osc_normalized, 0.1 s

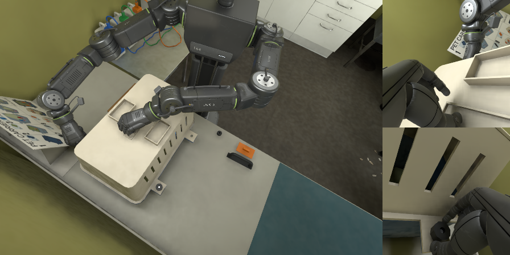R 637 -368 152, -3 17 -99, 75 66 9, 18, tips 12 18 104, 13 61 105, 5 37 60, -8 34 53, -18 33 48. L 585 -189 298, 17 -25 -95, -54 79 -31, 17, tips 13 -19 104, 13 -61 105, 5 -36 62, -8 -34 55, -18 -32 50. Base. Camera 823 26 903, -46 -1 -89, -27 96 12

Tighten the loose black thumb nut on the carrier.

[0.000, 0.000, 0.000, 0.000, 0.000, 0.000, 0.54, 0.000, 0.000, 0.000, 0.000, 0.000, 0.000, 0.000, 0.000, 0.000, 0.000, 0.000, 0.000, 0.003, 0.000, 0.006, 0.000, 0.000, 0.000, 0.000, 0.000, 0.000, 0.19, 0.000, 0.000, 0.000, 0.000, 0.000, 0.000, 0.000, 0.000, 0.000, 0.000, 0.000, 0.000, 0.000, 0.000, 0.000, 0.000, 0.000, 0.000]
